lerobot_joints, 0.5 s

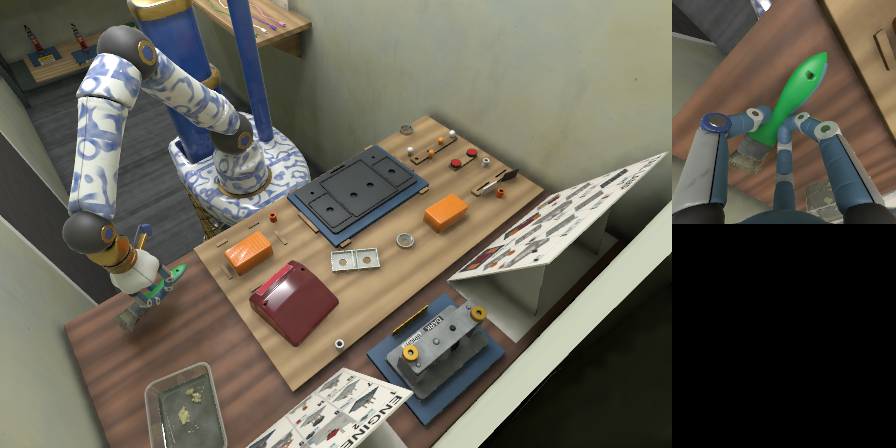R joints 78 25 28 103 -10 61 -66, 301 -346 812, -3 11 -99, 95 33 1, 9, tips 0 -24 145, 4 5 145, -6 4 144. Torso joints 364. Base. Camera 882 -289 1574, -49 37 -79, 63 78 -2
{"j1.pos": 78.1, "j2.pos": 24.9, "j3.pos": 27.6, "j4.pos": 103.0, "j5.pos": -10.1, "j6.pos": 61.1, "j7.pos": -65.9, "grip.pos": 6, "thumb_x.pos": 0.0, "thumb_y.pos": -24.4, "thumb_z.pos": 145.4, "index_x.pos": 3.6, "index_y.pos": 4.8, "index_z.pos": 145.1, "middle_x.pos": -5.7, "middle_y.pos": 4.3, "middle_z.pos": 144.4, "t1.pos": 364.5, "forward.pos": 0.0, "left.pos": 0.0, "turn_left.pos": 0.0}

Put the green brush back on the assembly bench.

{"j1.pos": 77.3, "j2.pos": 26.8, "j3.pos": 26.7, "j4.pos": 104.6, "j5.pos": -11.3, "j6.pos": 57.3, "j7.pos": -65.0, "grip.pos": 27, "thumb_x.pos": 0.0, "thumb_y.pos": 11.2, "thumb_z.pos": 123.8, "index_x.pos": -32.2, "index_y.pos": -19.0, "index_z.pos": 103.2, "middle_x.pos": 29.7, "middle_y.pos": -17.3, "middle_z.pos": 105.1, "t1.pos": 364.5, "forward.pos": 0.0, "left.pos": 0.1, "turn_left.pos": 0.0}
